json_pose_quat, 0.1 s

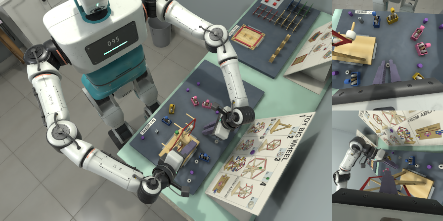R 571 28 186, -21 84 -50, 12 -48 -87, 0. L 522 160 37, -37 -21 -91, -49 87 0, 14. Base. Camera 744 -178 972, -39 24 -89, 60 80 -5
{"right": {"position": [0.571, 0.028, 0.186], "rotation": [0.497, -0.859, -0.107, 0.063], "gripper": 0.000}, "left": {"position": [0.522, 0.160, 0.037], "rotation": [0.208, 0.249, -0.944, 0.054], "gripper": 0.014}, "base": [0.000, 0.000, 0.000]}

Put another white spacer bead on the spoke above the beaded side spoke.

{"left": {"position": [0.522, 0.160, 0.046], "rotation": [0.208, 0.249, -0.944, 0.053], "gripper": 0.000}}
